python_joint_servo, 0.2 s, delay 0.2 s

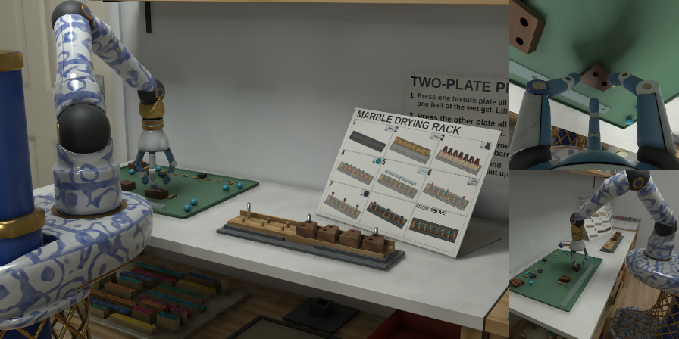R joints -55 46 -41 103 40 47 78, 484 193 52, -1 0 -100, 10 -100 0, 47, tips 0 -31 147, 27 16 146, -28 16 147. Torso joints 533. Base. Camera -956 -1117 597, 80 54 -26, 56 -83 -1
arm.servo_j([-0.952, 0.807, -0.713, 1.796, 0.704, 0.824, 1.359])
arm.gripper.move(0.047)
arm.move_thumb(0.000, -0.031, 0.147)
arm.move_index(0.027, 0.016, 0.146)
arm.move_middle(-0.028, 0.016, 0.147)
torso.move(0.533)
base.move(0.000, 0.000, 0.000)

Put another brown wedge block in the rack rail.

arm.servo_j([-0.920, 0.849, -0.675, 1.790, 0.735, 0.783, 1.331])
arm.move_index(0.026, 0.016, 0.146)
arm.move_middle(-0.028, 0.016, 0.146)
